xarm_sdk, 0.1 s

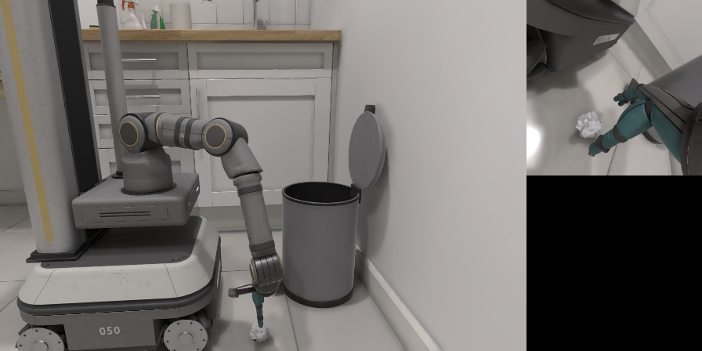R 362 -153 89, 0 0 -100, 0 100 0, 81, tips 13 -8 104, 18 87 105, 3 87 105. Camera 328 -873 638, 6 97 -24, 100 -7 -1
arm.set_servo_cartesian([361.7, -153.4, 89.0, 179.9, 0.1, 179.9])
arm.set_gripper_position(850)
arm.move_thumb(12.8, -8.4, 103.9)
arm.move_index(17.6, 87.1, 104.9)
arm.move_middle(3.3, 87.2, 104.9)

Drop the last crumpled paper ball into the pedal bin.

arm.set_servo_cartesian([358.7, -153.2, 60.7, 179.9, 0.1, 179.9])
arm.move_thumb(12.8, -8.5, 104.3)
arm.move_index(17.6, 87.4, 105.1)
arm.move_middle(3.4, 87.8, 105.3)
